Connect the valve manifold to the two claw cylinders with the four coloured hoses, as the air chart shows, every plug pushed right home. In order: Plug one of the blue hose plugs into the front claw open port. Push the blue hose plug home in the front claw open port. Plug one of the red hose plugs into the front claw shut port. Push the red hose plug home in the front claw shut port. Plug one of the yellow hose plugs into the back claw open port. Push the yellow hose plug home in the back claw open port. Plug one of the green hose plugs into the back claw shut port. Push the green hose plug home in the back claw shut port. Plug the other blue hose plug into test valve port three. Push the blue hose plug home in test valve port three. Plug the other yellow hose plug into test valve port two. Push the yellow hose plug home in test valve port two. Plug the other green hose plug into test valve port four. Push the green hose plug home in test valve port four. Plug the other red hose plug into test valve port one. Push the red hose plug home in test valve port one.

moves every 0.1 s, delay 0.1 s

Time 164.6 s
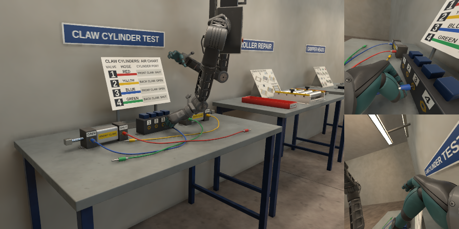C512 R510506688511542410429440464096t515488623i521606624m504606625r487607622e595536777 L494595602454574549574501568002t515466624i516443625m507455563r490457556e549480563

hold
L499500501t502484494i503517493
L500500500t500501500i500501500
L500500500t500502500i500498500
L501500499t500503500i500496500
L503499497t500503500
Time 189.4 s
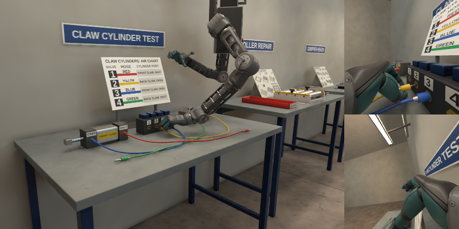C512 R510506688511542410429440464096t515488623i521606624m504606625r487607622e595536777 L487596593429567522563547562005t515468625i516440626m506457574r490460566e594510585

Lt501485495i502517493m500500498r500500498
Lt502475490i504526488m500500497r500500497
Lt503472488i505527487m500500497
Lt503472488i505528487m500500497r500500497
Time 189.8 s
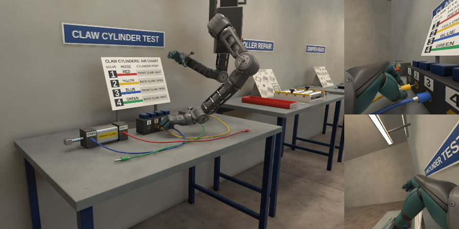C512 R510506688511542410429440464096t515488623i521606624m504606625r487607622e595536777 L487596593429566522563547562003t515467624i516443626m506457572r490460565e594510585

L500499501498500498500i504528486m500500497r500500497
L500498501496499496500m500500497
L500497501495498496500m500500497r500500497
L500496501495499496500
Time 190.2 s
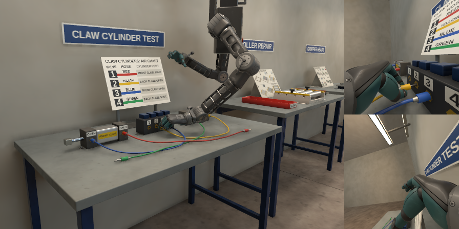C512 R510506688511542410429440464096t515488623i521606624m504606625r487607622e595536777 L487595593431570519564547561002t516466624i517442626m506457568r490460561e597510587

Lm500500497r500499497
L501499500499500499500
Lm500500497r500499498
hold
